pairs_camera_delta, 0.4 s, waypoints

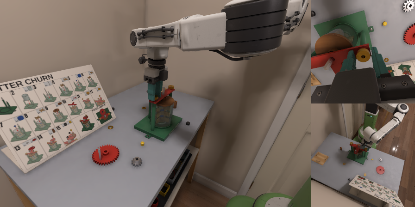R -4 -33 659, -6 88 46, -58 35 -74, 37. Base. Camera 472, 6 -88 -46

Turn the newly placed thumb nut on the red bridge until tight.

position x=+0 y=+0 z=+0 rotation rx=+0.7 ry=-9.8 rz=-5.1 | base forward=+0 left=+0 turn_left=+0.0
